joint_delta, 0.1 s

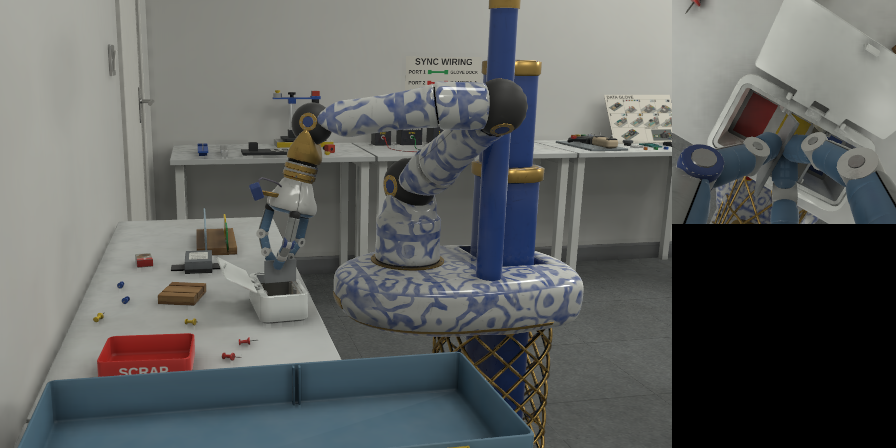R joints 72 -59 75 131 68 68 62, 381 197 98, 27 7 -96, 3 -100 -7, 0, tips 0 -10 147, 6 4 146, -5 4 146. Torso joints 383. Base. Camera 594 1426 451, -25 -94 -22, -97 25 1

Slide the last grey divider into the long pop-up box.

R498500501503505497498500t500511495i488493493m512492492 B500500500
